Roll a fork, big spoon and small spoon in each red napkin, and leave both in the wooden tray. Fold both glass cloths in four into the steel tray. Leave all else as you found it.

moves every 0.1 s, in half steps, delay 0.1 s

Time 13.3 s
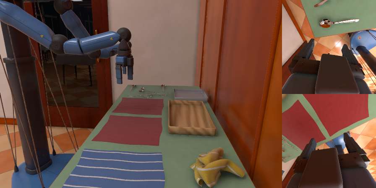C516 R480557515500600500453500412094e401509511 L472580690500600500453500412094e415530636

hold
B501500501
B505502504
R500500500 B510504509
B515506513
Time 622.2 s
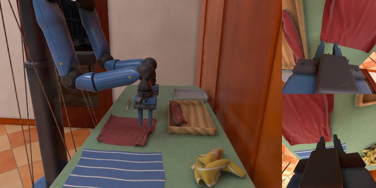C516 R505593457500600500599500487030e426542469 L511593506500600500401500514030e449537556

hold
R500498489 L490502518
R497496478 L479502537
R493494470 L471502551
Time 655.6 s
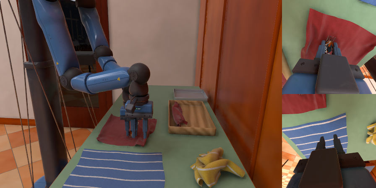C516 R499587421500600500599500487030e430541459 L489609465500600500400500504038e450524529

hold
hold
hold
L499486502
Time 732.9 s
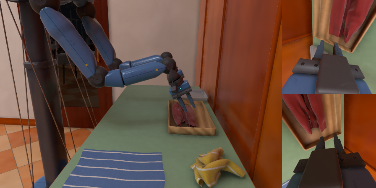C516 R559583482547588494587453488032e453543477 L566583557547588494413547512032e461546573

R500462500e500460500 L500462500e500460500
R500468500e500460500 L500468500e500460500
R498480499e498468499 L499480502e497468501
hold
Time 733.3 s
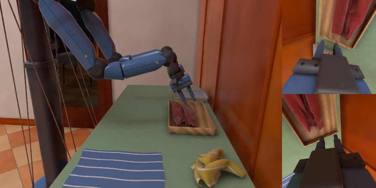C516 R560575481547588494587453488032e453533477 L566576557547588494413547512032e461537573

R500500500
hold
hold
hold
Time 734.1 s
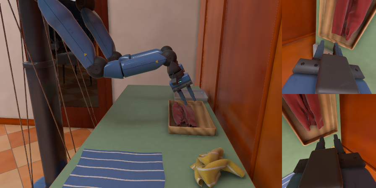C516 R559575479547588494587453489032e452532474 L566576554546588494412547512032e460535569

B495468500
B493461500
B492456500
B492451500
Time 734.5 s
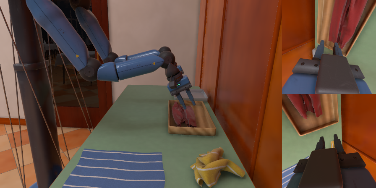C516 R554575462547588494587453488032e447532457 L560576537547588494413547512032e455535553

B491447500
B490445500
B490444499
L499498497 B491444499
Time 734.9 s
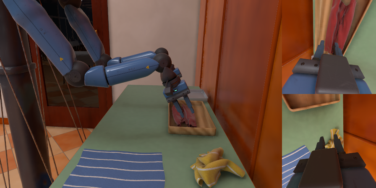C516 R547575441547588494587453488032e441532440 L554576517547588494413547512032e449535536

B491446500
B491448500
B492452500
B493457500
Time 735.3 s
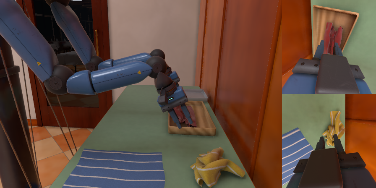C516 R540575417547588494587453488032e434532416 L547576493547588494413547512032e442535512

B494464500
B495470500
B496478500
B497486500
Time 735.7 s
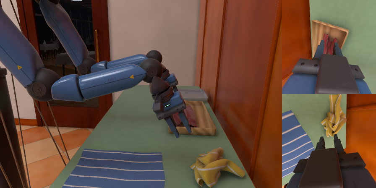C516 R535575402547588495587453488032e429532400 L542575478547588494413547512032e437535496

B499494500
hold
hold
hold
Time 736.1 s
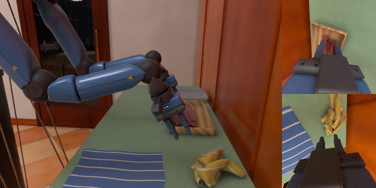C516 R535575401547588494587453488032e428532396 L542576476547588494413547512032e436535492

hold
hold
hold
hold
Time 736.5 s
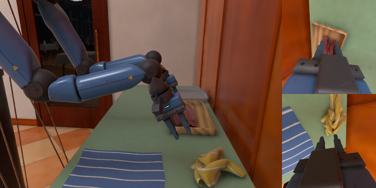C516 R535575400547588494587453488032e428532396 L542576476547588494413547512032e436535492

hold
R483502488499500502500 L483502488499500502500
R463504472500498506500 L462504470500498506500
R448506461501498509500 L448506456502498507500
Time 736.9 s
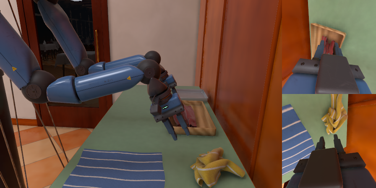C516 R532576399546589494588454489032e427532396 L539576474545589494412546512032e435535492

R439508455501498509500 L438506448501498509500
R433510449501498509500 L431508444500496511500
R427510447500496511500 L428510441500496511500
R426512446500496513500 L426512440500496513500
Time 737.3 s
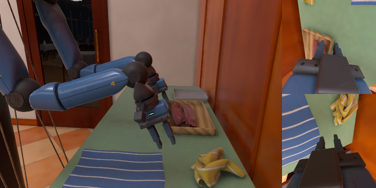C516 R516578387539592496592461491032e415538391 L523578460538592496408538510032e426539488

R427514447501498515503 L426512440502498513500
R431514450501498515500 L427514443502498513500
R433516455501498515500 L431514448501498515500
R434520458503500516500 L434520452500500517500
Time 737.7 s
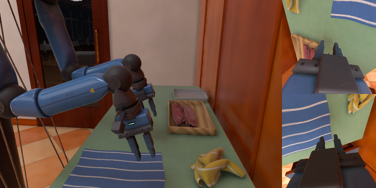C516 R500581376528596498596471492035e406541388 L506581448529596498405529508032e420540486

R435526460502500518500 L437526455500500517500
R437532463502500520500 L437532457502500520500
R437538463501500522500 L436538459502500524500
R440540464501500522500 L440538460501500522500
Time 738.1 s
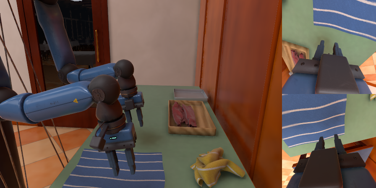C516 R486588367514599499599486492035e401542387 L492588438514599499401514508032e419540483

R445538468501500522500 L445536464502500520500
R455530476500500517500 L453532471500500517500
R466522482500502513500 L467524480500500513500
R481512489 L482512490499500508500
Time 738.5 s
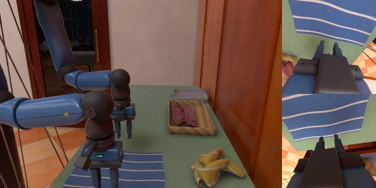C516 R476595361501600500600499491035e399543386 L482595431501600500400501508032e418540481

R494504498499500502500 L494502498
hold
hold
R499512497 L499514497
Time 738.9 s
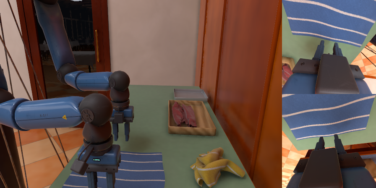C516 R475596361500600500600500491035e399543386 L481596431500600500400500508032e419540480

R498528495 L496528494500502500500
R498538495 L494538494
R498544495500502500500 L493544495
R497542497 L495542496
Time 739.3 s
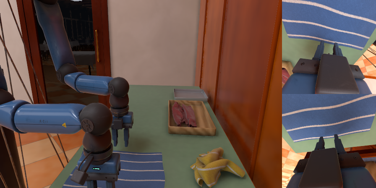C516 R475602360500600500600500491035e399543386 L480603430500600500400500509032e418540480

R497536497 L497536497
R499526497 L499528497
R500520500 L498520499
R500514500 L500514500
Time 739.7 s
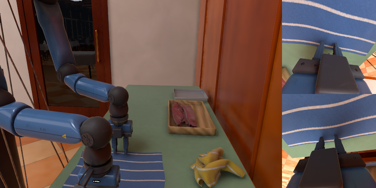C516 R474610359500600500600500490035e399543385 L480610429500600500400500509032e419540480

R500510500 L500510500
R500504500500500500497
R500504500500500500496
R500504500500500500509
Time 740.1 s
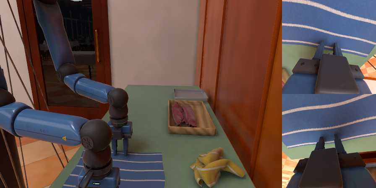C516 R474611359500600500600500490035e399543385 L480611429500600500400500509032e419539479

R500504500500500500490 L500506500500500500490
R500504500500500500490
hold
hold
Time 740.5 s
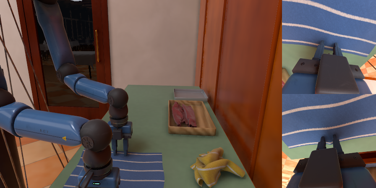C516 R474611359500600500600500490022e399543385 L480611429500600500400500509023e419539479

hold
hold
R500504500500500500490 L500506500500502500490
L500506500500502500490
